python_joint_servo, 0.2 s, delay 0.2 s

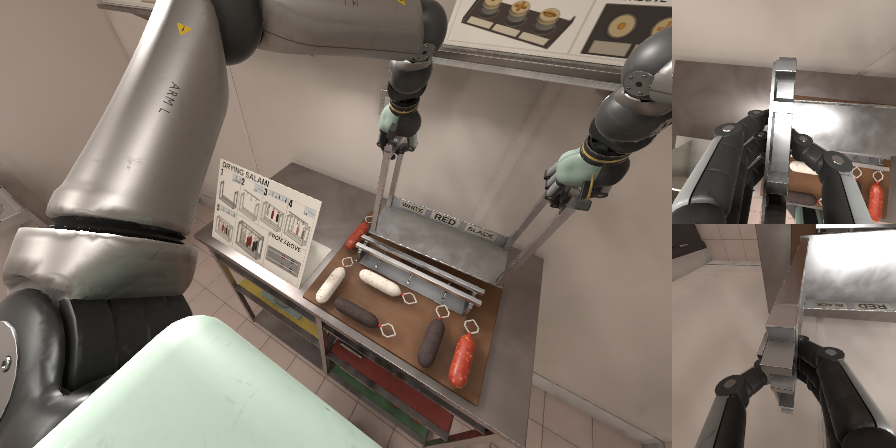R joints 118 12 -117 68 -72 7 50, 748 -145 1231, 43 -15 -89, -5 98 -18, 0, tips 0 -9 145, 23 -1 144, 0 8 148, -23 18 150. L joints 125 23 -127 77 -66 13 -127, 732 241 1234, 40 13 -91, 5 -99 -12, 0, tips 0 7 144, 23 -14 149, 0 -7 146, -23 3 142. Torso joints 860. Base. Camera 134 45 1586, 58 37 -73, 54 -84 0
right.servo_j([2.065, 0.215, -2.049, 1.188, -1.264, 0.119, 0.868])
right.gripper.move(0.000)
right.move_thumb(0.000, -0.009, 0.145)
right.move_index(0.023, -0.001, 0.144)
right.move_middle(0.000, 0.008, 0.148)
right.move_ring(-0.023, 0.018, 0.150)
left.servo_j([2.184, 0.404, -2.220, 1.347, -1.149, 0.218, -2.209])
left.gripper.move(0.000)
left.move_thumb(0.000, 0.007, 0.144)
left.move_index(0.023, -0.014, 0.149)
left.move_middle(0.000, -0.007, 0.146)
left.move_ring(-0.023, 0.003, 0.142)
torso.move(0.860)
base.move(0.000, 0.000, 0.000)

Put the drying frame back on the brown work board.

right.servo_j([1.999, 0.175, -2.073, 1.093, -1.234, 0.102, 0.878])
right.move_thumb(0.000, 0.015, 0.131)
right.move_index(0.023, -0.006, 0.141)
right.move_middle(0.000, -0.009, 0.140)
right.move_ring(-0.023, -0.004, 0.141)
left.servo_j([2.063, 0.387, -2.149, 1.204, -1.130, 0.157, -2.342])
left.move_thumb(0.000, -0.013, 0.132)
left.move_index(0.023, 0.006, 0.141)
left.move_middle(0.000, 0.005, 0.140)
left.move_ring(-0.023, 0.005, 0.141)
torso.move(0.861)
